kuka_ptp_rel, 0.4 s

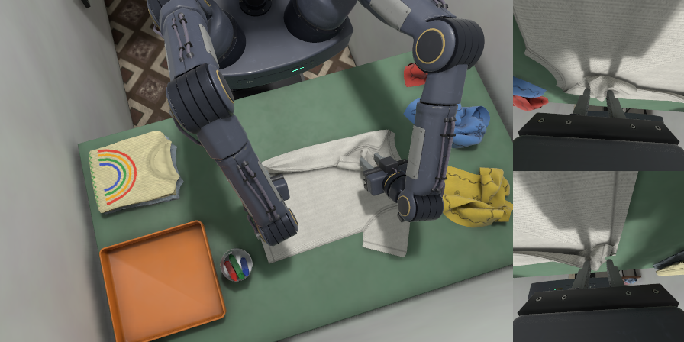R joints -8 65 -6 72 -6 90 14, 423 -134 42, -71 0 -71, 1 -100 0, 30. L joints 0 69 3 59 -16 97 15, 476 162 43, -67 0 -74, 1 -100 0, 30. Torso joints 496. Base. Camera 653 -196 984, -24 7 -97, 29 96 0

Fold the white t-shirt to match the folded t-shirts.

R: PTP_REL {A1 -0.51, A2 -0.71, A3 -0.09, A4 -2.09, A5 -0.23, A6 1.34, A7 0.12}
L: PTP_REL {A1 -0.61, A2 -0.43, A3 0.04, A4 -2.36, A5 -0.10, A6 1.32, A7 -0.25}
